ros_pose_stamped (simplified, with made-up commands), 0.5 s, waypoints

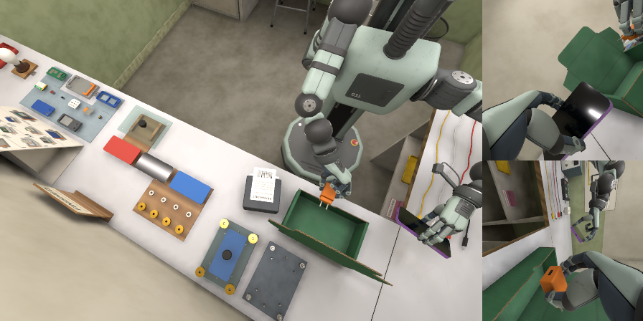R 526 -36 143, 57 4 -82, 5 100 8, 32, tips 13 15 105, 20 60 105, 5 60 105, -8 36 47. L 536 222 151, 52 -16 -84, -80 25 -55, 65, tips 12 -3 104, 20 -80 106, 5 -81 105, -9 -36 48. Base. Camera 740 -191 809, -29 -18 -94, -39 92 -6
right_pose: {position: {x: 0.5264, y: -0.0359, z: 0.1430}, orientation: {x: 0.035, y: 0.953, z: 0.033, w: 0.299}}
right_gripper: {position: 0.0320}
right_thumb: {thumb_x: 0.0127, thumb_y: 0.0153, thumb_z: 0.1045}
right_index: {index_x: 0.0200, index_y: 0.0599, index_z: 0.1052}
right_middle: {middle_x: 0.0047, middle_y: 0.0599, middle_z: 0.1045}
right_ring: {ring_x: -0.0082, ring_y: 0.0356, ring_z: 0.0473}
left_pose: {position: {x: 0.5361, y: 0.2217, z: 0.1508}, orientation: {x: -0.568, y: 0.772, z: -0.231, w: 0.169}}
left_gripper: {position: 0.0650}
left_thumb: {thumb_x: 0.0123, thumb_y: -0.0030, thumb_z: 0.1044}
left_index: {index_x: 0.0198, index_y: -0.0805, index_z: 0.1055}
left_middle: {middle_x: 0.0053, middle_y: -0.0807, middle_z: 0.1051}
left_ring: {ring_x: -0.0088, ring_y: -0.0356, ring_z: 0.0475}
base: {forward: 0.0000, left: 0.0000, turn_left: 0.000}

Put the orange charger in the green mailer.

right_pose: {position: {x: 0.6193, y: 0.0380, z: 0.0913}, orientation: {x: 0.040, y: 0.973, z: 0.040, w: 0.224}}
right_gripper: {position: 0.0172}
right_thumb: {thumb_x: 0.0144, thumb_y: 0.0461, thumb_z: 0.0946}
right_index: {index_x: 0.0179, index_y: 0.0443, index_z: 0.1005}
right_middle: {middle_x: 0.0044, middle_y: 0.0455, middle_z: 0.0987}
right_ring: {ring_x: -0.0082, ring_y: 0.0357, ring_z: 0.0473}
left_pose: {position: {x: 0.5360, y: 0.2217, z: 0.1514}, orientation: {x: -0.568, y: 0.772, z: -0.231, w: 0.169}}
left_gripper: {position: 0.0505}
left_thumb: {thumb_x: 0.0142, thumb_y: -0.0360, thumb_z: 0.0990}
left_index: {index_x: 0.0198, index_y: -0.0635, index_z: 0.1065}
left_middle: {middle_x: 0.0051, middle_y: -0.0637, middle_z: 0.1039}
left_ring: {ring_x: -0.0088, ring_y: -0.0366, ring_z: 0.0465}
base: {forward: 0.0001, left: 0.0000, turn_left: 0.000}
